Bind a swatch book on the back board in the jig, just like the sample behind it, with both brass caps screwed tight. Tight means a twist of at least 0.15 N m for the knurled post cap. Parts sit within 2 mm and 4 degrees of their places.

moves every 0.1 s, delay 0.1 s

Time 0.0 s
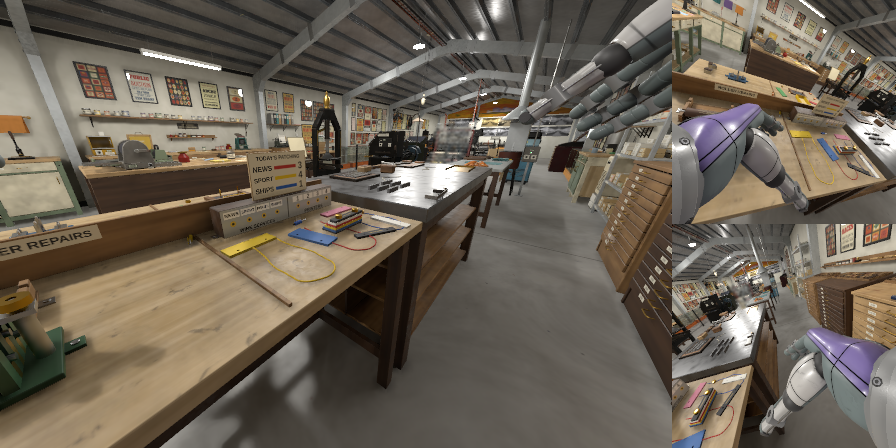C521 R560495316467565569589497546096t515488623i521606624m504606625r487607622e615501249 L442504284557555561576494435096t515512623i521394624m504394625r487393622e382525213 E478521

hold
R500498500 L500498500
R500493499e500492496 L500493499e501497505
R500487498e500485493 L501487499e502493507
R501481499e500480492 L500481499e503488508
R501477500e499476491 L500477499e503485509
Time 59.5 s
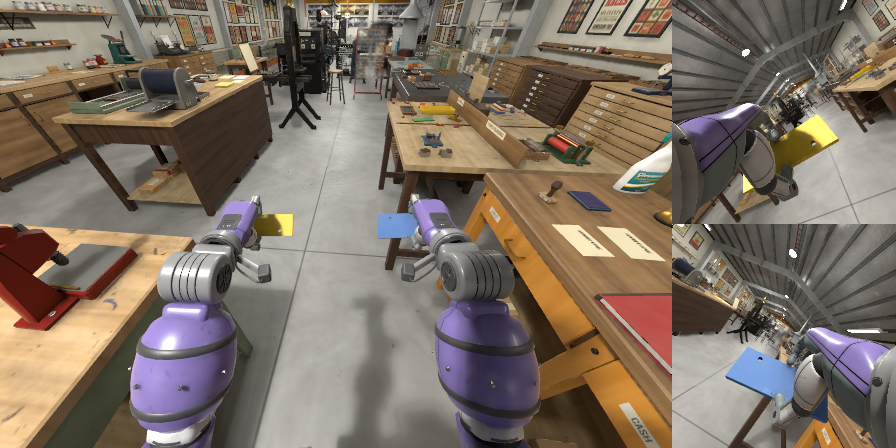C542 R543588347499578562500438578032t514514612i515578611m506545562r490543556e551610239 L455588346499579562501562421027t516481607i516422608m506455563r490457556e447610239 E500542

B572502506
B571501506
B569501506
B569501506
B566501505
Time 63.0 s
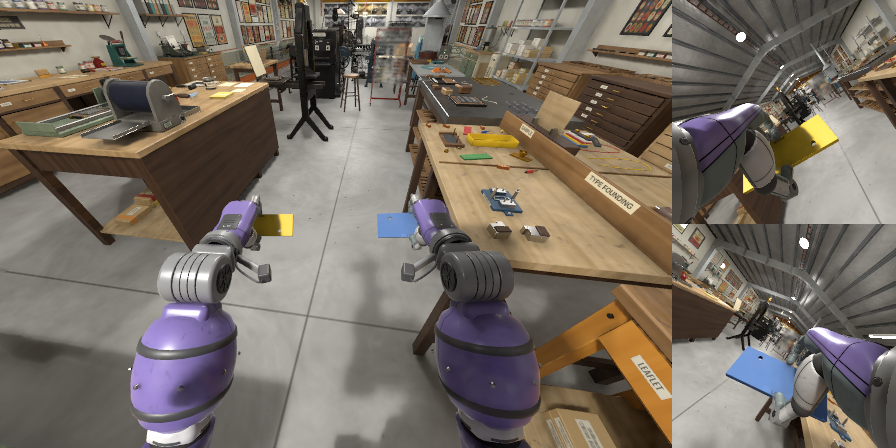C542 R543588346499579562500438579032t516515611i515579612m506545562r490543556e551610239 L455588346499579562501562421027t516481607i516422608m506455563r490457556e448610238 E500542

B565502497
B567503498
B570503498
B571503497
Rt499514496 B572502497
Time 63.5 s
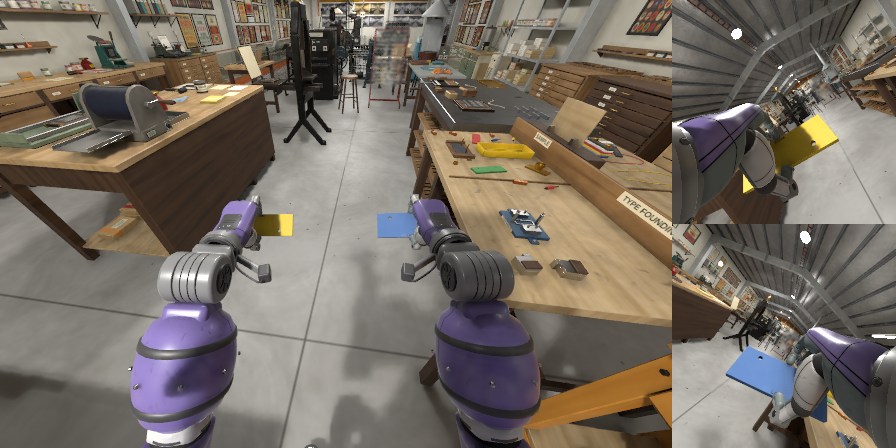C542 R543588346499579562500438579032t516515611i515579612m506545562r490543556e551610239 L455588345499579562501562421027t516481607i516422608m506455563r490457556e448610238 E500542

B571502497
B571503497
B571503497
B571503498
B569502498
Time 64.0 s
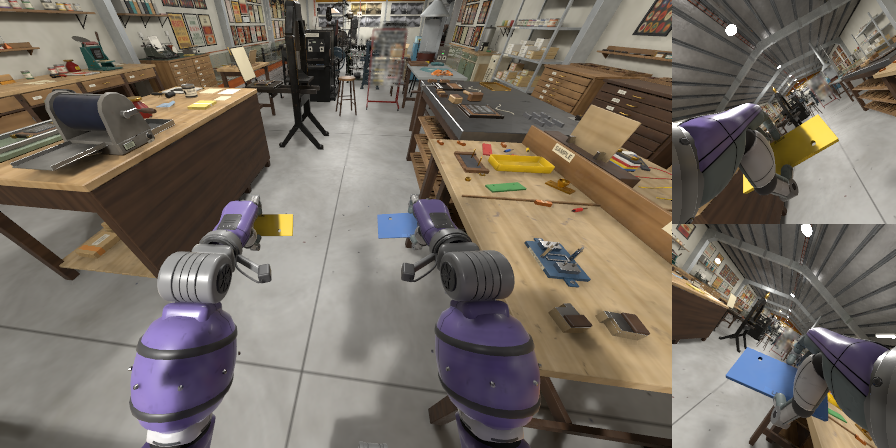C542 R543588346499579562500438579032t514515611i515579612m506545562r490543556e551610239 L455588346499579562501562421027t516481607i516422608m506455563r490457556e448610238 E500542

B566502498
B564502497
B560502497
B557502498
B553502498
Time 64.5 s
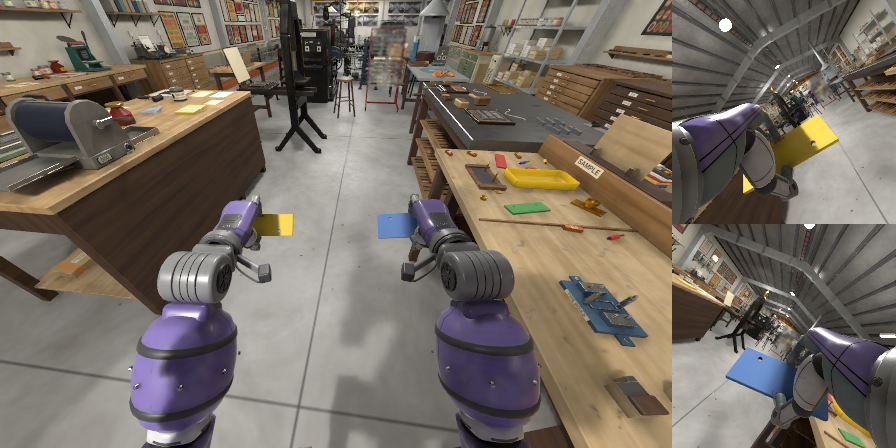C542 R543588346499579562500438579032t514515611i516579612m506545562r490543556e551610238 L455588345499579561501561421027t516481607i516422608m506455563r490457556e448610238 E500542

B548502498
B544502499
B539502499
B533501499
B528501499
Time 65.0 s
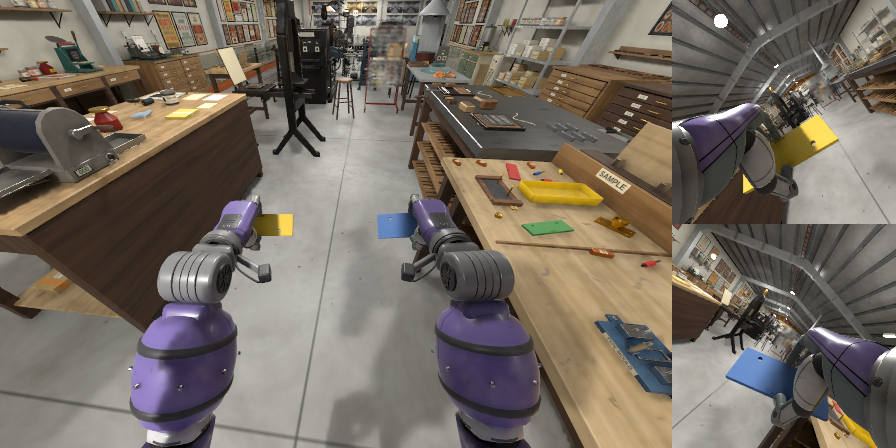C542 R543588346499579562500438579032t514515611i516579612m506545562r490543556e551610238 L455588345499579561501561421027t516481607i516422608m506455563r490457556e448610237 E500542

B523501499
B517500499
B511500499
hold
B503501499
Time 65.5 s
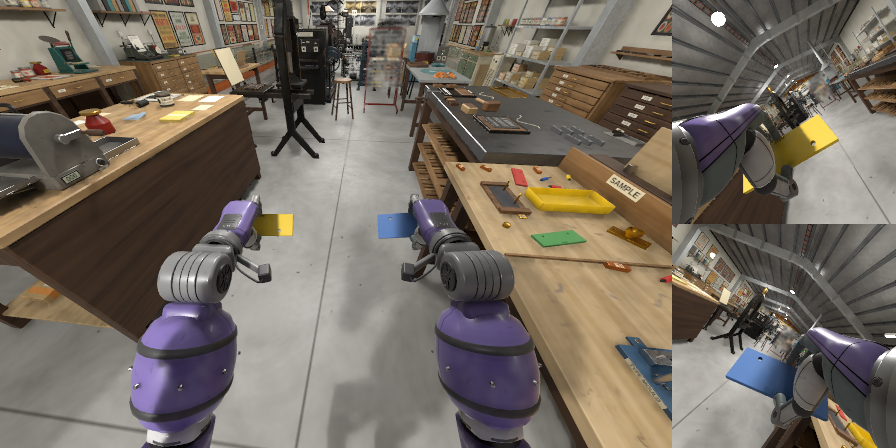C542 R543588346499579562500438579032t514515611i516579612m506545562r490543556e551610238 L455588345499579561501561421027t516481607i516422608m506455563r490457556e448610237 E500542

B508502496
Rt501514497i502485495 B516503492
B524504489
B531505486
B537507483
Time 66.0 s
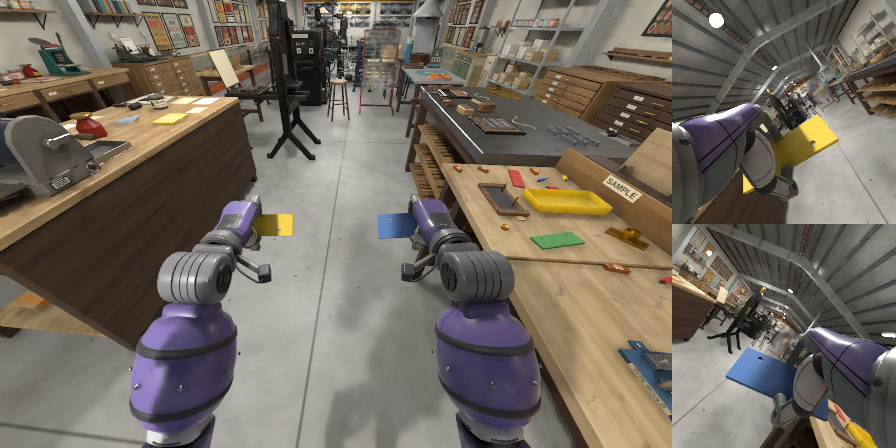C542 R543588346499579562500438579032t514515611i516579612m506545562r490543556e551610239 L455588346499579562501562421027t516481607i516422608m506455563r490457556e447610238 E500542

B543508479
B548508476
B552509475
B557510473
B561510471
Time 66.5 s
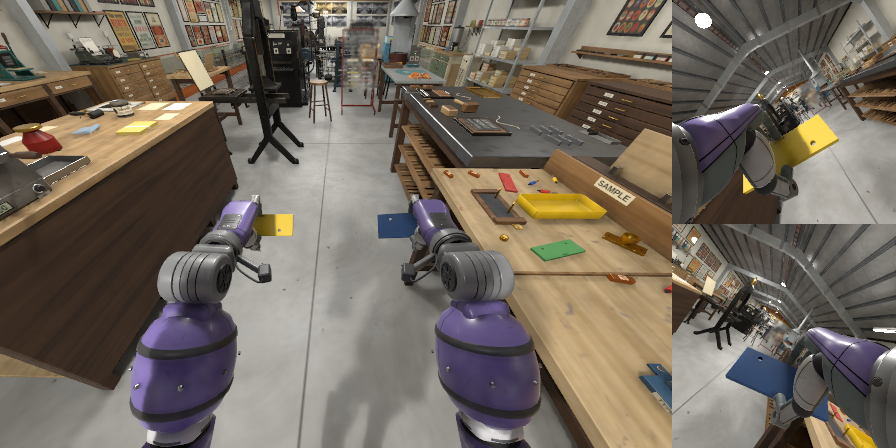C542 R543588346499579562500438579032t514515611i516579612m506545562r490543556e551610238 L455588345499579561501561421027t516481607i516422608m506455563r490457556e448610238 E500542

B563510469
B566511468
B569511466
B569511466
B570511466
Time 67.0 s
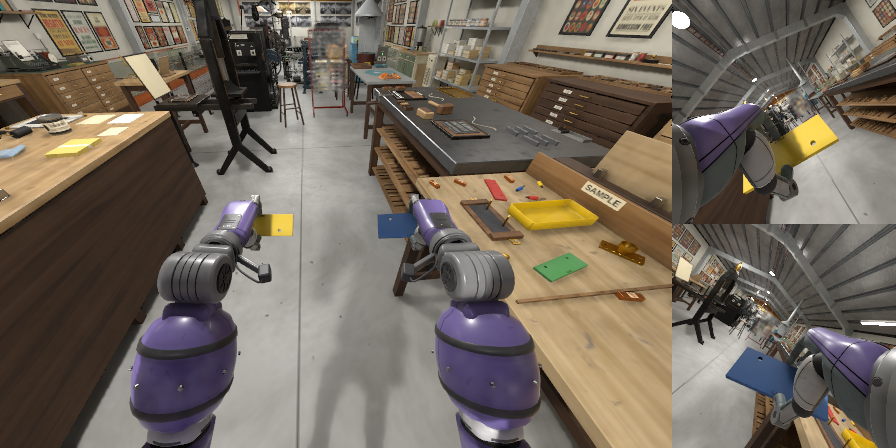C542 R543588346499579562500438579032t514515611i516579612m506545562r490543556e551610239 L455588345499579561501561421027t516481607i516422608m506455563r490457556e448610238 E500542

B569511467
B567511468
B565511469
B563511469
B558510471
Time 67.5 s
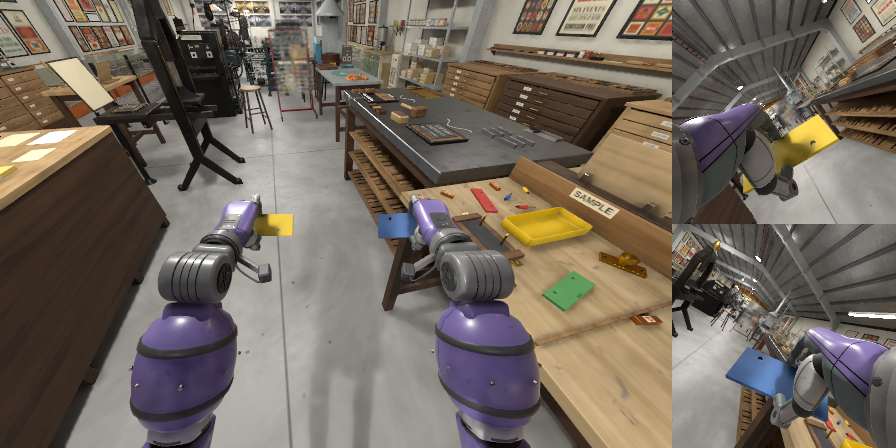C542 R543588346499579562500438579032t514515611i516579612m506545562r490543556e551610239 L455588346499579561501562421027t516481607i516422608m506455563r490457556e448610238 E500542

B557509472
B551508476
B545508478
B540507481
B534506483
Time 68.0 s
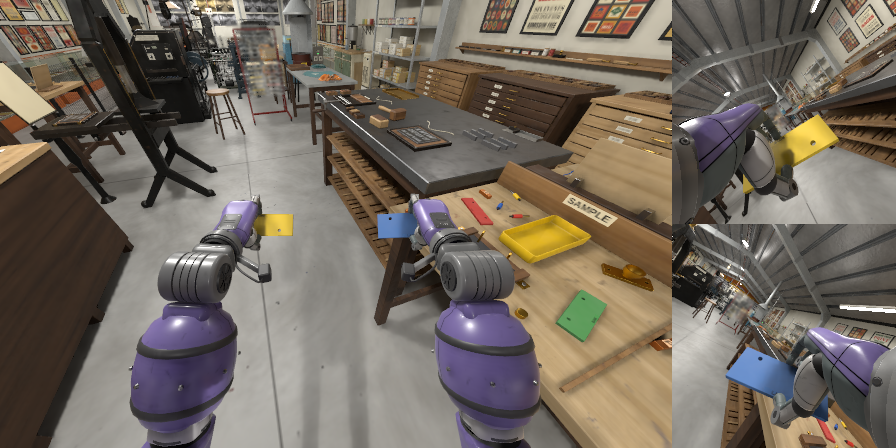C542 R543588346499579562500438579032t514515611i516579612m506545562r490543556e551610238 L455588345499579561501561421027t516481607i516422608m506455563r490457556e448610237 E500542

Rt502515497 B527505487
B520504490
B514503493
B507501497
Lt499487494i503516495 B503501497
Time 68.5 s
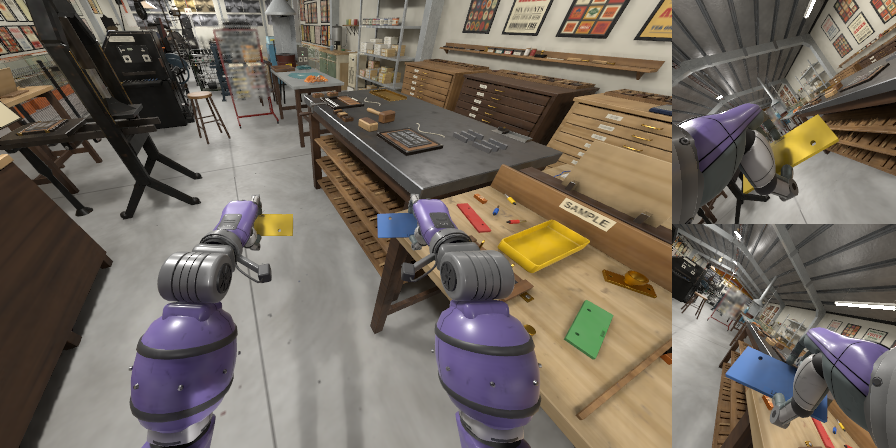C542 R543588346499579562500438579032t515515611i515579612m506545562r490543556e551610238 L455588345499579561501561421027t516481607i516422608m506455563r490457556e448610237 E500542

B503503491
B507505483
B513507474
B517510466
B520512458
